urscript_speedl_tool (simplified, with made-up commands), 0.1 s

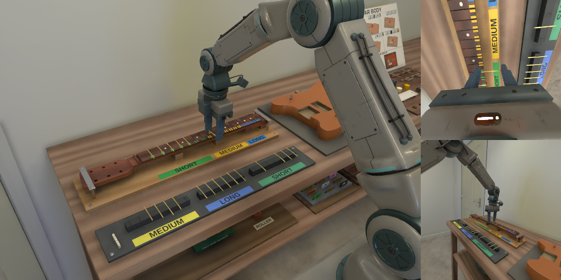R 24 569 817, 0 100 0, 55 0 -84, 46. Base. Camera 650, 2 59 81, 100 -3 0

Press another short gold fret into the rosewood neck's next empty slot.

speedl(in_tool([-0.108, -0.116, 0.029, 0.00, 0.00, 0.00]), a=5)
rq_move(171)
set_base([0.000, 0.000, 0.00])
